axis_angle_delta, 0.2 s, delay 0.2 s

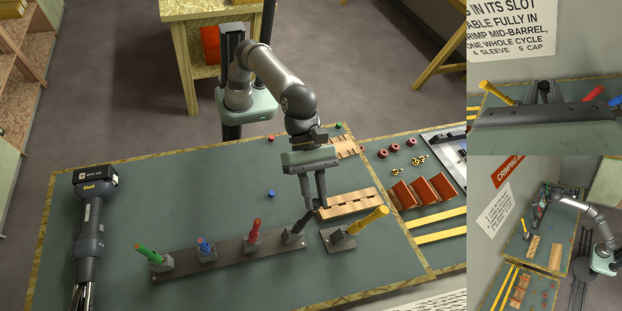R 807 -10 1427, 85 0 -53, 0 -100 0, 22. Base. Camera 958 -235 1938, -51 12 -85, 21 98 1

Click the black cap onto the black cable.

position: 0.4 0.6 -1.0; gripper: 1.6
base: 0.0 0.0 0.0
